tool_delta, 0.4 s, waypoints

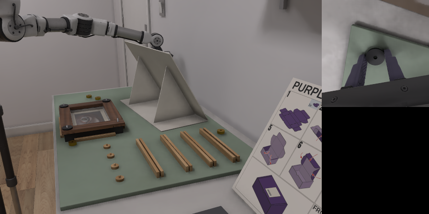R -32 430 1655, 0 100 0, 74 0 -67, 33. Base. Camera 456, -1 32 95, 100 4 0

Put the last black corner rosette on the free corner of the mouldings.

R499500482499500500467 B500500500
